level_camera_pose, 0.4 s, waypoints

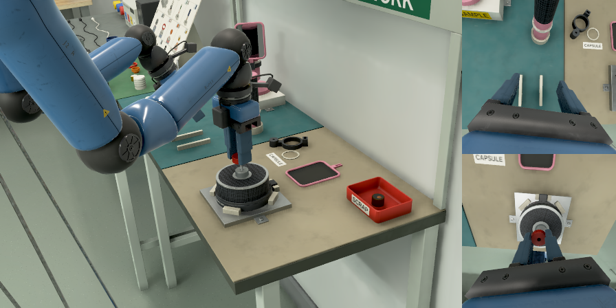R -25 507 976, -1 100 1, 60 1 -80, 27. L -136 520 1271, 47 87 12, 24 0 -97, 76. Base. Camera 616, -4 46 89, 100 8 0
R494627494499600501560501420027 L466630568547587512524500403076 B500500500

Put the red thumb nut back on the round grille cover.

R494627493499600501560501420001
